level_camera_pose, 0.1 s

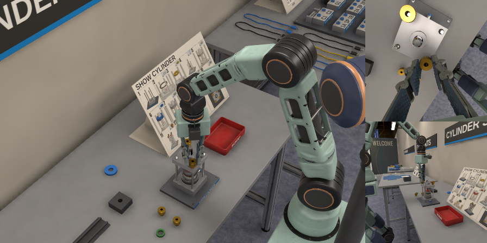R 23 1105 1041, 1 100 1, 99 -1 11, 23. Camera 1289, -1 67 74, 100 1 0
R506776510501600501599499511023

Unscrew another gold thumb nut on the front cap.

R506776510501600500583499556014
